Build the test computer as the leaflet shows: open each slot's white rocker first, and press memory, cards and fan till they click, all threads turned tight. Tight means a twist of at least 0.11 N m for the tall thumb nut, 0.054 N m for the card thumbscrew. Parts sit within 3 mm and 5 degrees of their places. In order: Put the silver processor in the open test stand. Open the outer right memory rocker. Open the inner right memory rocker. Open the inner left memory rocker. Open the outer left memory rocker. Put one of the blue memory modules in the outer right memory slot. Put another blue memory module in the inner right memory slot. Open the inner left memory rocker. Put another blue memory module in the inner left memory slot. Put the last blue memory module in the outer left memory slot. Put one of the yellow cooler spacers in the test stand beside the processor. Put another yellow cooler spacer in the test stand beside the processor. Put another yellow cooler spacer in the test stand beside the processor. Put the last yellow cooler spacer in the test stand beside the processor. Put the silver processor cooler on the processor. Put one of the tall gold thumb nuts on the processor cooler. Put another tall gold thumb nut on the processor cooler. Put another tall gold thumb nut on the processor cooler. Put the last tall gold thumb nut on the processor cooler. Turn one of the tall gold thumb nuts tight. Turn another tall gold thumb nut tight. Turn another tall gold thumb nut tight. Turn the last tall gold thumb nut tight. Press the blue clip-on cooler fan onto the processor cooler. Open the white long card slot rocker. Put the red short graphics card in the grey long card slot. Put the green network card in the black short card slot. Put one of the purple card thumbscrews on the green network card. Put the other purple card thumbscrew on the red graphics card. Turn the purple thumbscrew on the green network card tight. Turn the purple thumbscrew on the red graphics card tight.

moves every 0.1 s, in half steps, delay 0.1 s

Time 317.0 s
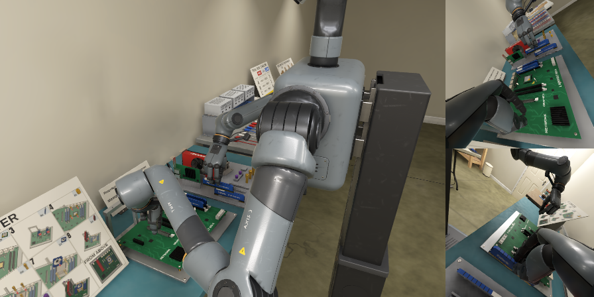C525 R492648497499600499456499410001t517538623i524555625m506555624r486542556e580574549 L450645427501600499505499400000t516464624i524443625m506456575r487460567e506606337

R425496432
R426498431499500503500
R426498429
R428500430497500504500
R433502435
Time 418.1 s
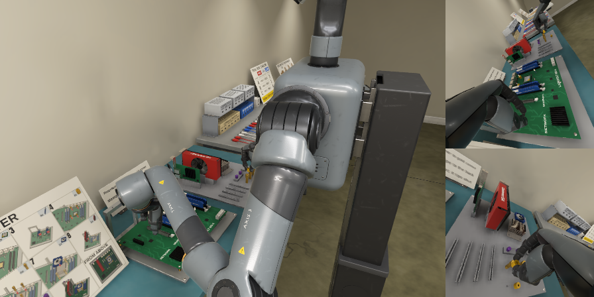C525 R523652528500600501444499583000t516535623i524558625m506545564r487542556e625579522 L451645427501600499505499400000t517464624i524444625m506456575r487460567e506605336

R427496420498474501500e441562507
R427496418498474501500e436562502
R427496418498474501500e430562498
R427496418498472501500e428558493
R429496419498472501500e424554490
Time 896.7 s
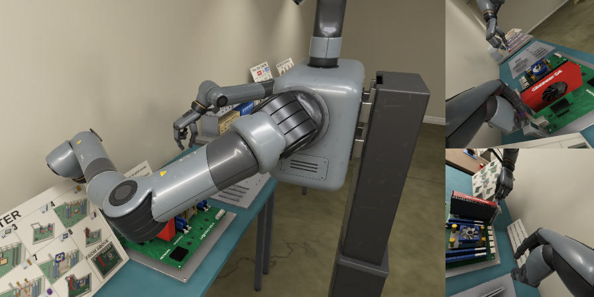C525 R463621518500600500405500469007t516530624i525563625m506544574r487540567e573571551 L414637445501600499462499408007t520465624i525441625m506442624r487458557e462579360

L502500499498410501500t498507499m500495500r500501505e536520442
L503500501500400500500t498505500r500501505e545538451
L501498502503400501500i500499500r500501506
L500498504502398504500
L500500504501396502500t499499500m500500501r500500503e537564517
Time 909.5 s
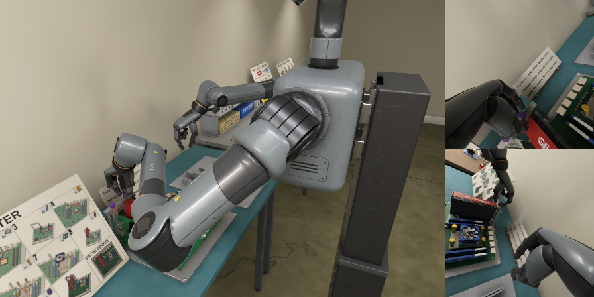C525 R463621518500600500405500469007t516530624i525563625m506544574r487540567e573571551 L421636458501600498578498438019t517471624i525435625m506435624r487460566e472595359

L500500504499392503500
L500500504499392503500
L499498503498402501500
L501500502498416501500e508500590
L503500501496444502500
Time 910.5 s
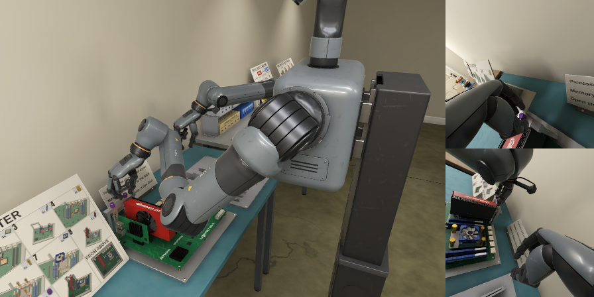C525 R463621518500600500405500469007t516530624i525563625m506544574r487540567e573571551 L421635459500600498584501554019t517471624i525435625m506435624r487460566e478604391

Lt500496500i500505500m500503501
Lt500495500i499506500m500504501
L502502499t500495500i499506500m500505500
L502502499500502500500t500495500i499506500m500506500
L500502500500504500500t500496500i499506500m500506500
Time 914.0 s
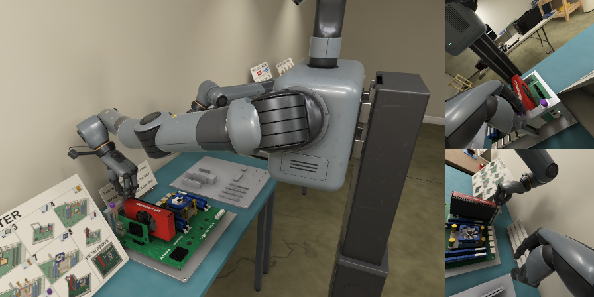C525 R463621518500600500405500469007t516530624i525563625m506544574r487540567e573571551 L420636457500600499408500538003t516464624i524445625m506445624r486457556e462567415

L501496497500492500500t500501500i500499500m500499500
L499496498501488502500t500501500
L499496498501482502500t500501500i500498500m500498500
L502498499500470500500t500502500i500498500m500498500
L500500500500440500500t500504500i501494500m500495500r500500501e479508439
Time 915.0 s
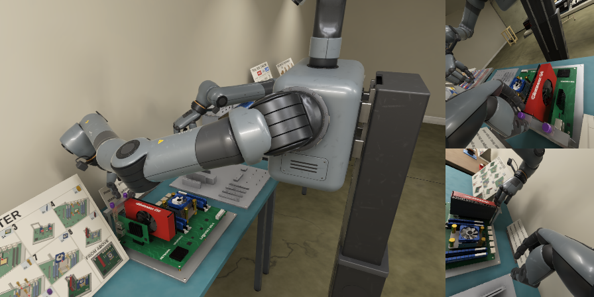C525 R463621518500600500405500469007t516530624i525563625m506544574r487540567e573571551 L420636457499600498412498452020t517472624i525435625m506435625r487459561e456575386

L504498503503392501500
L504500503503392501500
L503500501503396501500r500500501e536524423
L503500501503400501500e542542449
L502500504504400503500
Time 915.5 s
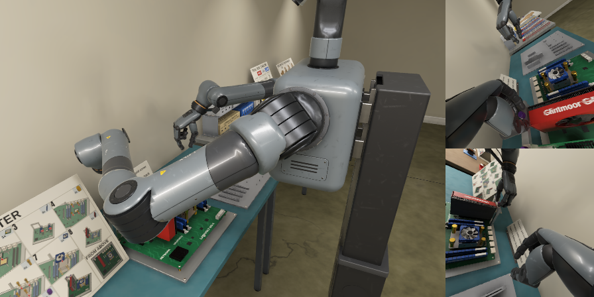C525 R463621518500600500405500469007t516530624i525563625m506544574r487540567e573571551 L421636457500600497494497400020t517472624i525435625m506435625r487460566e463580359

L503500505504398503500
L503498505502396504500
L500498504501394502500
L498500505501394502500
L500500504499392503500
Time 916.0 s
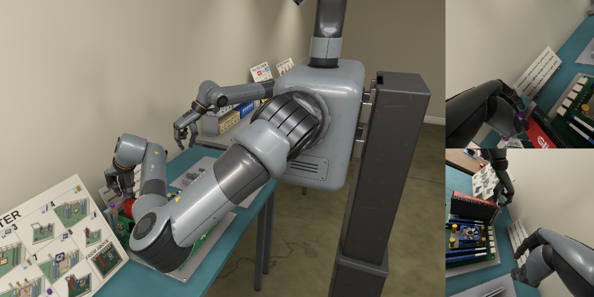C525 R463621518500600500405500469007t516530624i525563625m506544574r487540567e573571551 L421636458501600498579498438020t517472624i525435625m506435625r487460567e472595359

L499500503499392503500
L499498503499392503500
L500498504499402503500
L502498504496416502500e506502590
L501500502496444502500
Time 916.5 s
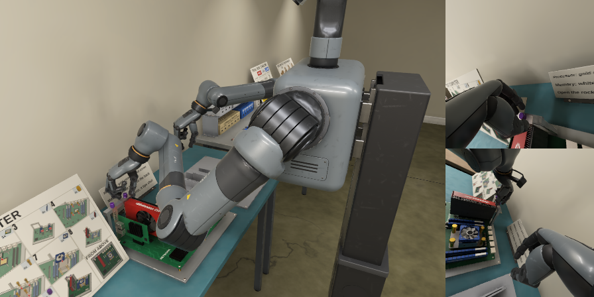C525 R463621518500600500405500469007t516530624i525563625m506544574r487540567e573571551 L421636458501600500595499532020t517472624i525435625m506435625r487460567e478605383

hold
hold
L501498497500500500500
Lt500497500i500503500m500501500
Lt500494500i499507500m500505500
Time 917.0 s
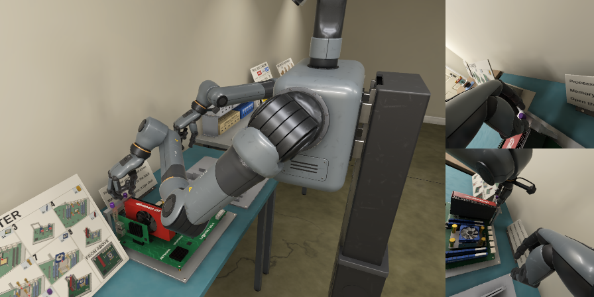C525 R463621518500600500405500469007t516530624i525563625m506544574r487540567e573571551 L421635458500600499584501554020t517472624i525435625m506435625r487460567e478604391

L501502502t500494500m500505500
L501504502t500494500i499507500m500505500
L502502499500504500500t500494500i499507500m500505500
L501500497500506500500t500499500m500505500
L501502497500508500500t500500499i500502498m500506499
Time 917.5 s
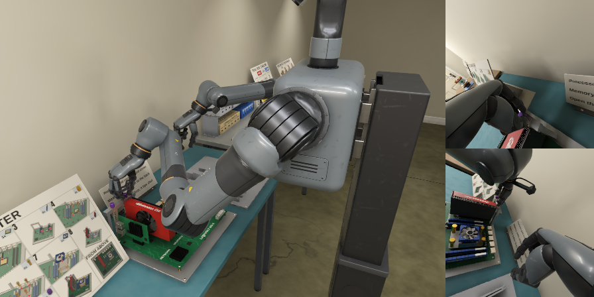C525 R463621518500600500405500469007t516530624i525563625m506544574r487540567e573571551 L421636459500600499585501553007t517465624i524442626m506441625r487460567e478604391

L502502499499514498500t500495498i499506498m500501499
L502502499499524498500t501487496i499508497m500502498r500500499
L502500499500550500500t501482495i499512497m500504498r500500497
L502500499500584500500t502480494i499513496m500506497e488490412
L503500496500602500500r500500497
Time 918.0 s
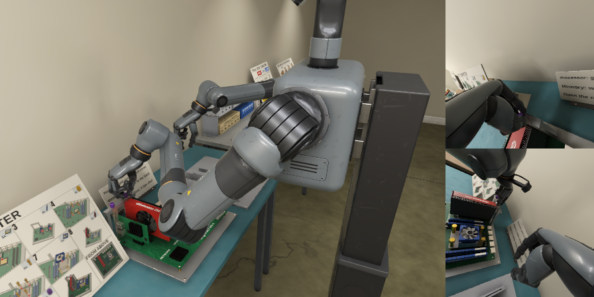C525 R463621519500600500405500469007t516530624i525563625m506544574r487540567e573571551 L421636459500600498595500532004t517464624i524444626m506444624r487460566e477605384

L503500496502608499500m500507497r500500497
L500502496501608497500i499513495r500500497e484460408
L501502497499608498500
L501502497500608500500r500500497
L500502496502608499500
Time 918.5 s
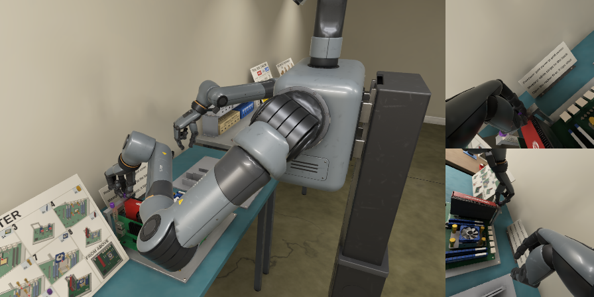C525 R463621518500600500405500469007t516530624i525563625m506544574r487540567e573571551 L421636458500600497579498438002t517463624i524445626m506444625r487460561e473596360

L500502496501606497500
L498502496499600498500r500499498
L498502496499598498500
L498502496501602497500
L498502496501604497500r500499499
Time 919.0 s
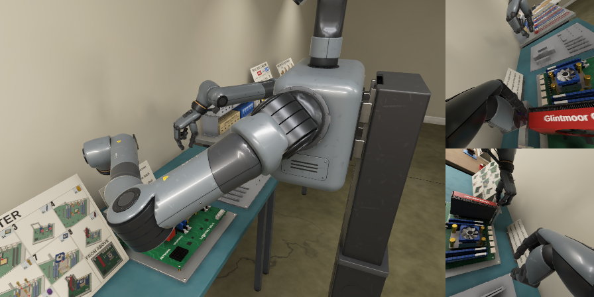C525 R463621518500600500405500469007t516530624i525563625m506544574r487540567e573571551 L421637457499600498493498400002t517463624i524445626m506443625r487459558e463580359

L499502498500606500500
L499502498500608500500
L497500499499608498500
L498500501497608499500
L500500500498608501500
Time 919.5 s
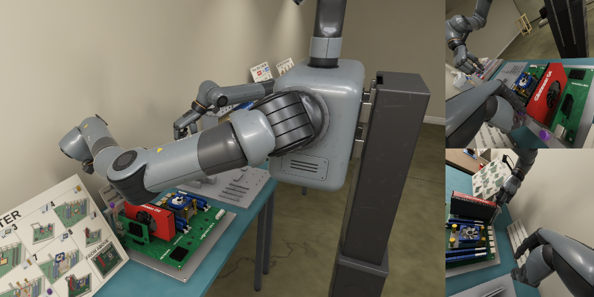C525 R463621518500600500405500469007t516530624i525563625m506544574r487540567e573571551 L420636457500600500412500452002t517463624i524445626m506443625r486458557e456575386

L500500500498602501500
L500500500498588501500
L500498500498564501500
L502498499498532501500
hold
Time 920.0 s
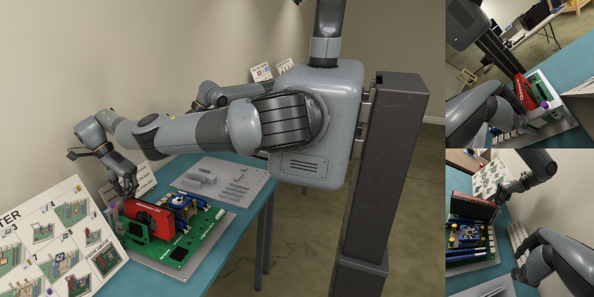C525 R463621519500600500405500469007t516530624i525563625m506544574r487540567e573571551 L420636457500600499406501534002t517463624i524445626m506444625r486458557e462567414

hold
hold
L502498499499496503500t501490497i499506498m500504498
Lt500499500i500501500m500501500
L501498497500494500500t500501500i500499500m500499500
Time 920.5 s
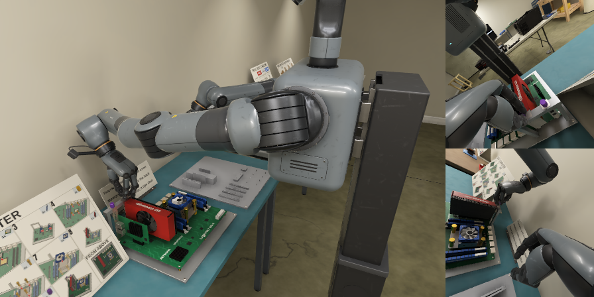C525 R463621519500600500405500469007t516530624i525563625m506544574r487540567e573571551 L420636457500600499407500538003t517464624i524445626m506444624r486458557e462567414

L501498497500490500500t500501500i500499500m500498500
L500498500500482500500t500501500i500498500m500497500
L500500500500470500500t501501500i500497500m500497500
L500500500501438502500t501506499i501491499m500492500r500501503e475512430
L501500497501408502500t501507498i501491499r500502506
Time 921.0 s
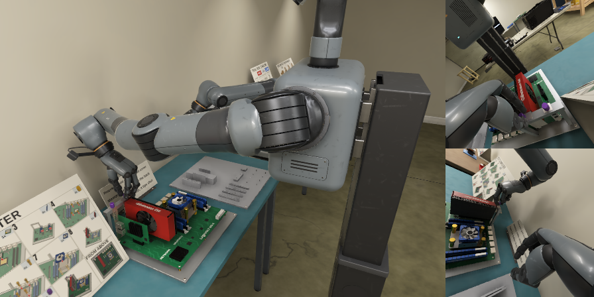C525 R463621518500600500405500469007t516530624i525563625m506544574r487540567e573571551 L420636457500600498403500524009t516467625i524443626m506441625r486458557e461568411

L502500495502394499500t500504499i501494499m500496500r500502507
L501498497503392501500t500501500r500501506
L502498499503392501500t500499500r500500504e506530370
L503498501503392501500
L503500501503392501500t500499500i500501500
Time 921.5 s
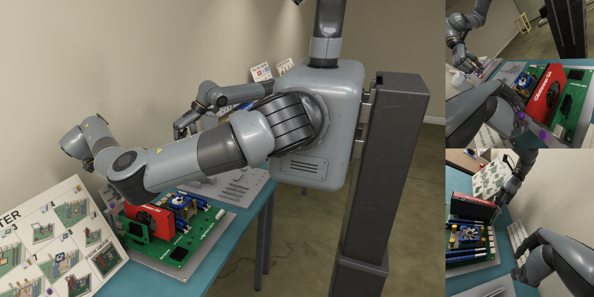C525 R463621518500600500405500469007t516530624i525563625m506544574r487540567e573571551 L420636457499600497424498435021t517472624i525435625m506435625r487460565e457576379

L503500501503392501500r500500501
L503500501503396501500e534524423
L504500503503400501500e541542447
L503498505504400503500
L503498505504400503500
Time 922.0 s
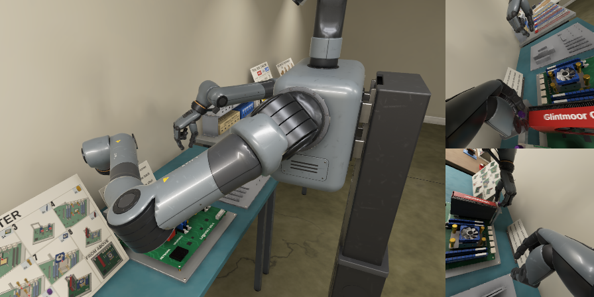C525 R463621518500600500405500469007t516530624i525563625m506544574r487540567e573571551 L421637457500600497513497401020t517471624i525436625m506435625r487460567e465583356

L503498505504396503500
L500500504501394502500
L497500504501392502500
L498498505499392503500
L500500504499392503500
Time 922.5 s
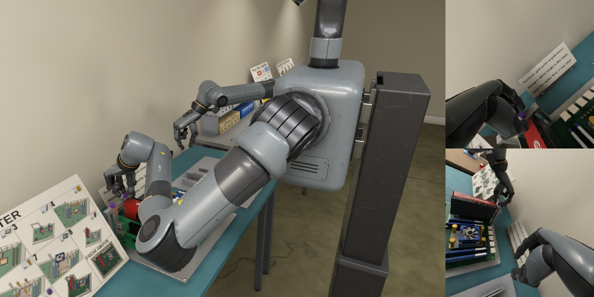C525 R463621518500600500405500469007t516530624i525563625m506544574r487540567e573571551 L421636458501600499590498455020t517471624i525436625m506435625r487460567e474598362

L499498503499392503500
L499498503496402502500
L501498502496416502500
L501498502498444501500
L501498502498476501500
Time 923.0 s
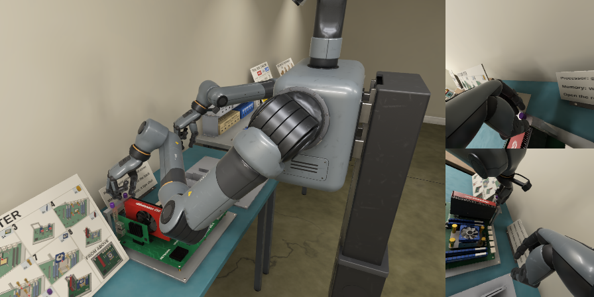C525 R463621518500600500405500469007t516530624i525563625m506544574r487540567e573571551 L421636458501600499589500545020t517471624i525436625m506435625r487460567e478605388

hold
L502500499
hold
hold
Lt500496500i500504500m500504500
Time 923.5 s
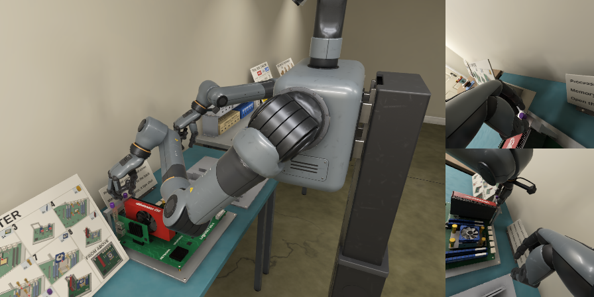C525 R463621518500600500405500469007t516530624i525563625m506544574r487540567e573571551 L421636458501600499584500554020t517471624i525436625m506435625r487460567e479605392

L500502500t500495500i499505500m500505500
L500504500500502500500t500495500i499506500m500506500
L500502500500504500500t500495500i499506500m500506500
L500500500500508500500t500495500i499506500m500506500
L500500500500510500500t499500500i500503500m500506500e495498485
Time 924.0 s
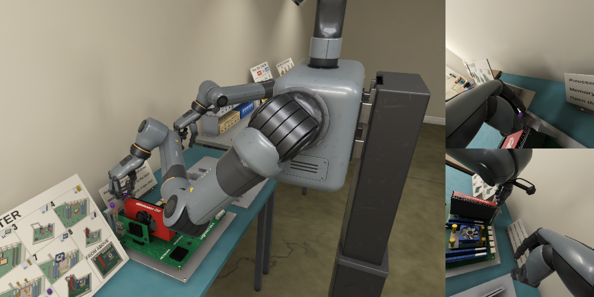C525 R463621518500600500405500469007t516530624i525563625m506544574r487540567e573571551 L421636459501600498585500553008t517466624i525442625m506441625r487460567e479605391

L502500499500516500500t500498499i500503499m500501499e493498477
L502502499500530500500t501492497i500505498m500503498r500500499
L502502499502560499500t501485496i499508497m500505497r500500497
L502500499502590499500t501484495i499509497m500506497
L502500499500604500500t501484495m500507497r500500497e487478395
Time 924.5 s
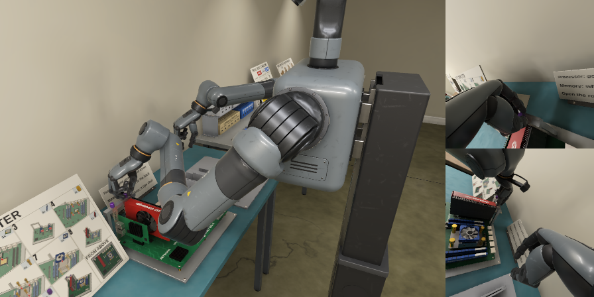C525 R463621519500600500405500469007t516530624i525563625m506544574r487540567e573571551 L421636459500600498596500527004t517464623i524444625m506444625r487460565e477605382

L501500497500608500500i499510496r500500497
L501500497502608499500r500500497
L501500497502608499500r500500497
L501500497501608497500
L501500497501606497500r500499497
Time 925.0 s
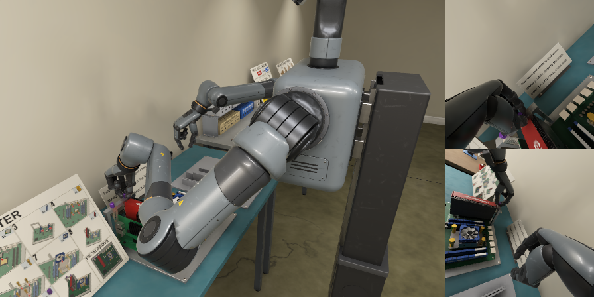C525 R463621518500600500405500469007t516530624i525563625m506544574r487540567e573571551 L421637458500600498574499433003t517463624i524444625m506444625r487460561e473595359

L500500496500602500500
L498502496500600500500
L498502496499600498500m500507496r500499499
L498500496501602497500
L499500498501604497500
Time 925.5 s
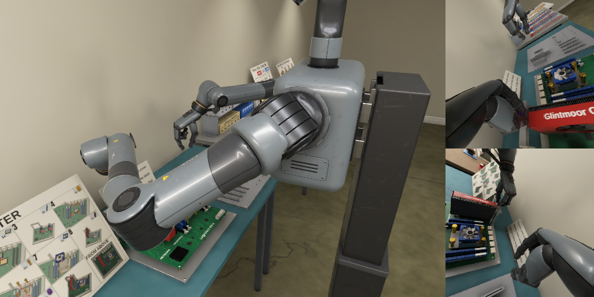C525 R463621518500600500405500469007t516530624i525563625m506544574r487540567e573571551 L421637458499600498487498401003t517463624i524444625m506444625r487459558e462581360

L499500498499606498500
L499500498497608499500
L499500498497608499500
L500498500499606498500
L500498500500606500500
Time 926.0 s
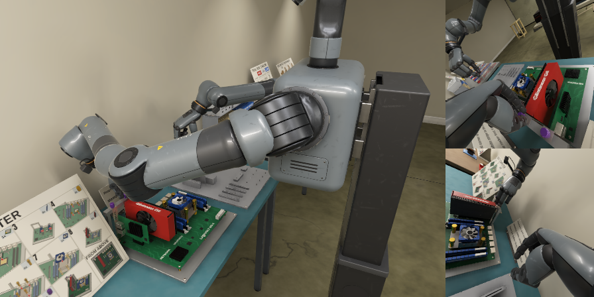C525 R463621519500600500405500469007t516530624i525563625m506544574r487540567e573571551 L420637457500600499409499458003t517463624i524444625m506444624r487458557e456574388

L500498500498598501500
L500498500498584501500
L500496500498554501500
L501496497499522503500
L501498497
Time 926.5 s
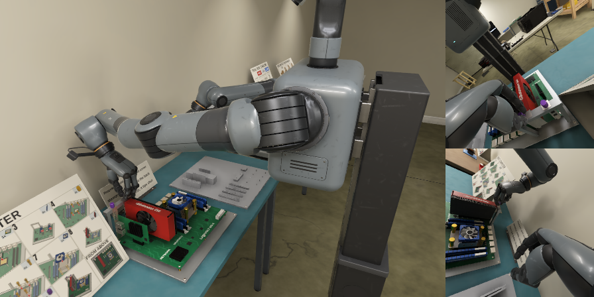C525 R463621519500600500405500469007t516530624i525563625m506544574r487540567e573571551 L420636457501600499407501536003t517464624i524444625m506444624r487458557e463567416

hold
Lt502486495i499507497m500506497r500499499
Lt501493498i500503499m500503499
L499498498500496500500t500501500i500499500m500499500r500501500
L501496497500494500500i500499500r500501501
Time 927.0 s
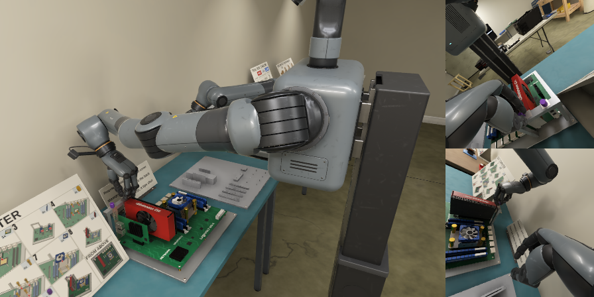C525 R463621519500600500405500469007t516530624i525563625m506544574r487540567e573571551 L420636457500600499408501538003t517464624i524444625m506445624r486457557e462567415

L501496497501490502500t500501500i500498500m500498500
L499498498501484502500t500501500i500498500m500498500
L499500498500476500500t500503500i500496500m500496500
L500500500500450500500t500506499i501493500m500493499r500501504e481506452
L500500500501416502500t501504500m500493500r500501505
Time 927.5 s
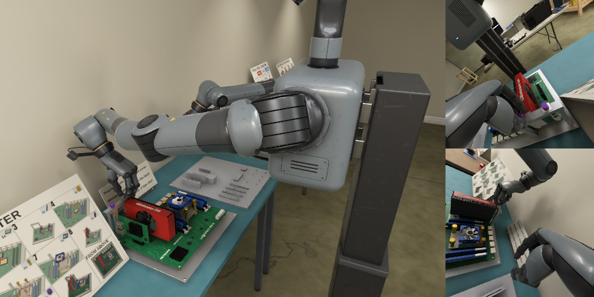C525 R463621518500600500405500469007t516530624i525563625m506544574r487540567e573571551 L420636457500600499403500526010t516468624i525441625m506441625r487458557e461568412

L501500497501398502500m500496500r500501505
L500500496502392499500r500501505
L503500496502390499500t500499500r500501504e503532369
L503498501503392501500r500500503
L504498503503392501500
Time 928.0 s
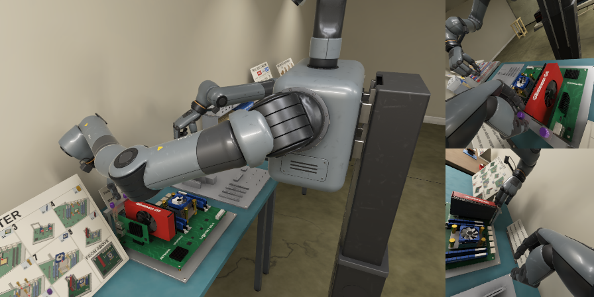C525 R463621518500600500405500469007t516530624i525563625m506544574r487540567e573571551 L420636457499600497420498440020t517472624i525435625m506435624r487460565e457576381

L504500503503392501500
L503500501503394501500
L503500501503400501500e541536438
L504500503504402503500
L503498505504398503500
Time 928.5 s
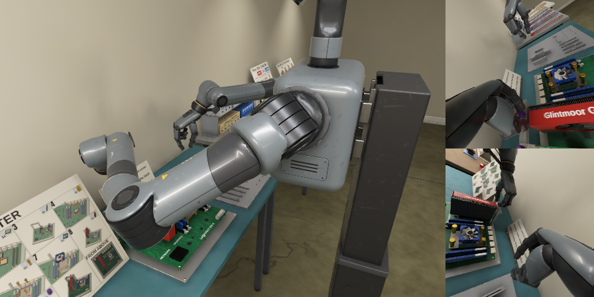C525 R463621518500600500405500469007t516530624i525563625m506544574r487540567e573571551 L421637457501600497506497400019t517471624i525435625m506435624r487460566e464582357

L503498505504396503500e540564509
L501498506501394502500
L500498504501392502500
L499498503500392504500
L499500503499392503500
